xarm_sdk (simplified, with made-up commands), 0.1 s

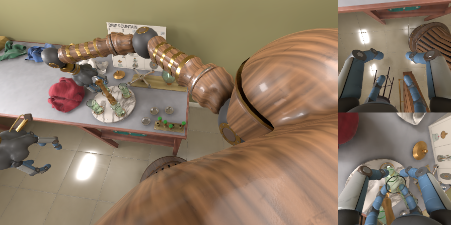R 794 37 968, 15 -31 -94, -46 -86 21, 49, tips 0 -35 178, 33 0 178, 0 34 178, -35 0 179. L 460 360 1049, 0 0 -100, 0 -100 0, 90, tips 0 55 179, 55 0 179, 0 -55 179, -55 0 179. Base. Camera 91 -32 1608, 39 -26 -88, -55 -83 0
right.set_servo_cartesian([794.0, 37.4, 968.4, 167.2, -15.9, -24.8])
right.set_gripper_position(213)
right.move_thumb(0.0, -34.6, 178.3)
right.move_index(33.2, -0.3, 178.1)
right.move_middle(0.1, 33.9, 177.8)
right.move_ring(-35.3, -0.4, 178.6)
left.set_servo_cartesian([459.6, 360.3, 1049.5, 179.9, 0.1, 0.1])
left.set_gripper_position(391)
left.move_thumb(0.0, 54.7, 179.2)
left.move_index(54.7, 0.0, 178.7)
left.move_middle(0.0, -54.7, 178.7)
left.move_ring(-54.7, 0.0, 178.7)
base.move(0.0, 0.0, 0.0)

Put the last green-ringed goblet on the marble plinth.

right.set_servo_cartesian([794.1, 37.3, 968.5, 167.2, -15.9, -24.8])
right.set_gripper_position(149)
right.move_thumb(0.0, -20.6, 172.0)
right.move_index(15.2, -1.4, 171.1)
right.move_middle(-0.2, 15.3, 170.0)
right.move_ring(-13.6, -0.6, 168.6)
left.set_servo_cartesian([459.7, 360.2, 1049.5, 180.0, 0.2, 0.1])
left.set_gripper_position(390)
left.move_thumb(0.0, 54.9, 179.2)
left.move_index(54.3, 0.0, 179.3)
left.move_middle(0.0, -54.3, 179.4)
left.move_ring(-54.3, 0.0, 179.3)
base.move(0.1, -0.1, 0.0)
